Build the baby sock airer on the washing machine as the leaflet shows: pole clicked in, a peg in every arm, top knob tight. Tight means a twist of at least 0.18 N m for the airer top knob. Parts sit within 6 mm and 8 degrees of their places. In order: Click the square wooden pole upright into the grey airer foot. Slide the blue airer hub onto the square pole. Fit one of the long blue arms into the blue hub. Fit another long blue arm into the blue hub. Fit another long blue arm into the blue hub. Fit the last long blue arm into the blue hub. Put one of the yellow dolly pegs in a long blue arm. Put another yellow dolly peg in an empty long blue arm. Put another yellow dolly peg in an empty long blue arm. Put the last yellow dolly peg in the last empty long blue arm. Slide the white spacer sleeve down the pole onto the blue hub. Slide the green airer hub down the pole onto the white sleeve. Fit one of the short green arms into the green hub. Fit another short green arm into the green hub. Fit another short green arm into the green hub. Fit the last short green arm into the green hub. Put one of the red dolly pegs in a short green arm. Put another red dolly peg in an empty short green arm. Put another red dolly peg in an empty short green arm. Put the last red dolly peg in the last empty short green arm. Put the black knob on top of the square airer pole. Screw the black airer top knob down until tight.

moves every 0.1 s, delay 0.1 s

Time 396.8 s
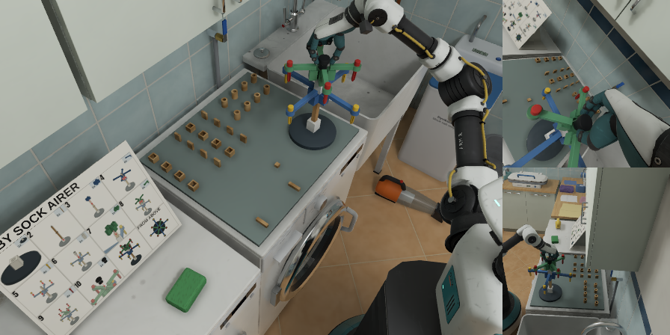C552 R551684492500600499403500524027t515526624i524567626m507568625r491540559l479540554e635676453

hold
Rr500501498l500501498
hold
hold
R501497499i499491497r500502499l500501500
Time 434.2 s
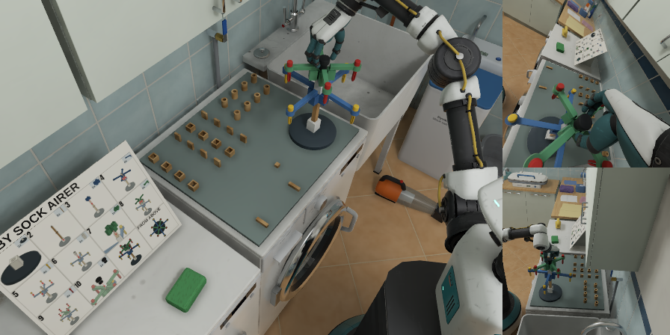C552 R551684492501600500413501450042t515519624i523575625m506576625r490540564l478539557e614650442

Rr500501501
hold
Rt500504500i500496500m500496500r500500501
hold
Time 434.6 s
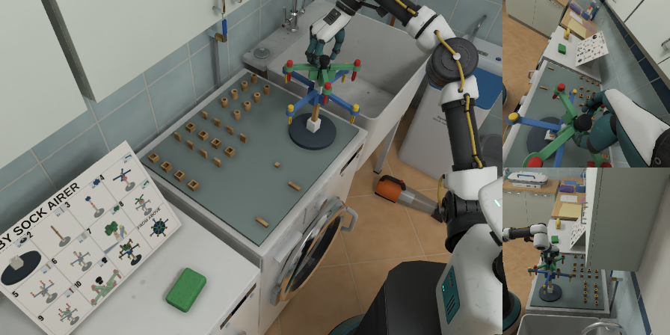C552 R552684492500600500414500450042t515519624i523575625m506575625r490540565l478539559e614650442

R502498498500501500500i500496500m500496500
R502498498501502500500t500503500i500496500m500496500
R502499498501502500500i500496500m500496500
R502499497500503501500t500503500i500496500m500496500
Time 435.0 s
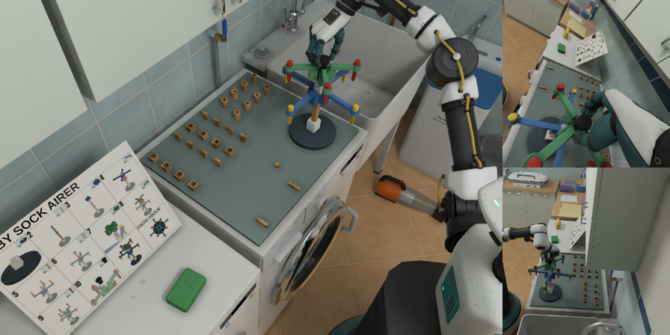C552 R551684492501600500413501451033t515523624i523570625m506570625r490540566l478539559e614650442

R502499498500504500500i500501500m500501500
R502498498500506500500i500499500m500499500
R503499498500513500500t501508498i500496499m500496498r500501498l501500499
R503499498500522500500t501513497i499492498m500492497r500500497l501501497
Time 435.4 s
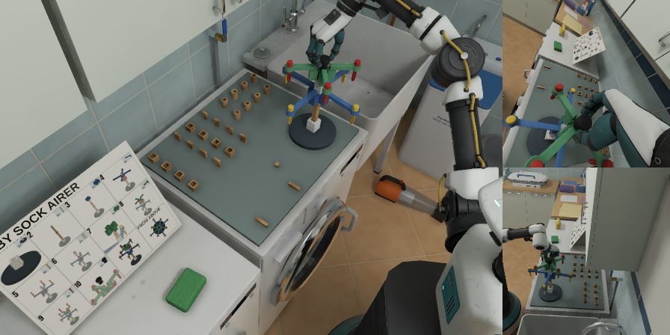C552 R552684492501600500410501456030t515525624i524569625m506570625r490540566l478539559e618650443

R502499498500528500500t502514496i499492498m499491497r500500497
R502499498500531500500t502513497i499491498m499490497r500500497l501500497
R501499498501533500500r500500497l500500498
R501499499501534500500r500500497l500500498
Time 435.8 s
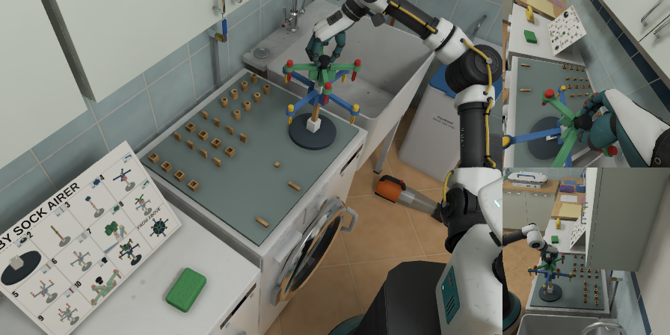C552 R552684492501600499401501489026t515527623i524568625m506569625r490540563l479540556e633661448

R501498499501526500500r500500497l500500498
R501498499500514500500r500500497l500501498
hold
R502498498m500492498r499501498l500501498
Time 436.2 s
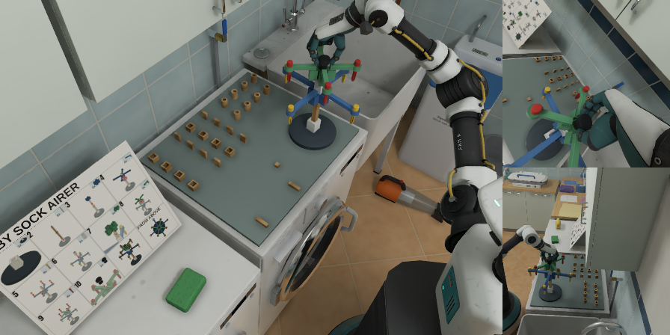C552 R551684492500600500403500524026t515526624i524567625m506568625r491540559l479540553e635679454

hold
R502498499500499500500t501510498i499495499m500494498r500501499
R502498498500498500500t500503499i500498499m500498499r501500501l500500501
R502498498500495500500t500499500i500501500m500501500r501499501
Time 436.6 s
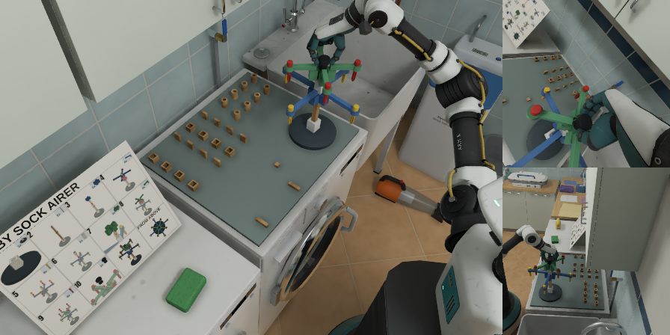C552 R552684492500600500403500524027t515526624i524567625m506568625r490541557l478541551e635678454

R501499499500491500500t500496500i500503500m500503500r500499501
R502499499500485500500t500494500i500505500m500505500
R502499498500477500500t500494500i499506500m500505500r499500503l501499503
R502498498500470500500i499504500r500500504l500499504
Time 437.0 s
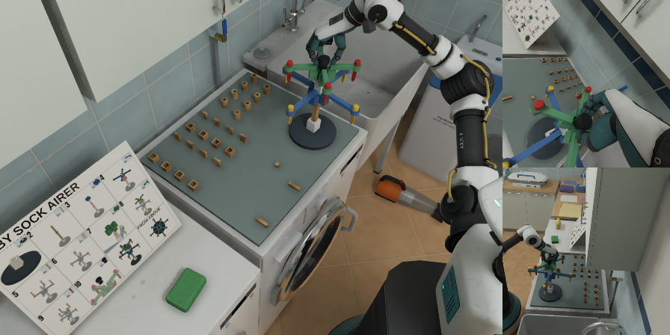C552 R552685492501600500401501512034t515523624i525571625m506572625r491540558l478541552e636672452

R500497499500467500500t500498501r500499503l500499503
R499497498500468501500r500500502
R499497497500470501500r500500502l500500502
R500498498500476501500r500500502
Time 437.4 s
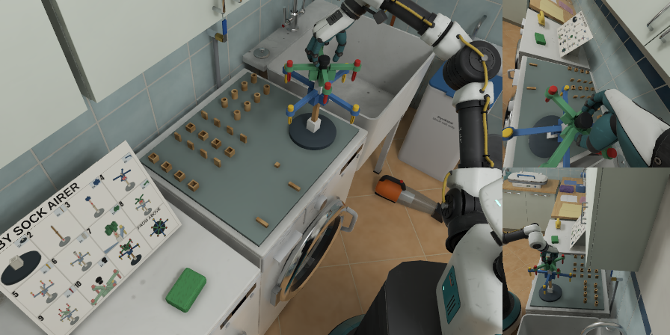C552 R552685492502600500405501470042t515519624i524575625m506575625r490539562l478540556e626653445

R500498498500487501500r500500502
R501498497500495501500r500500502l501500502
Rr500501502l501499502
hold
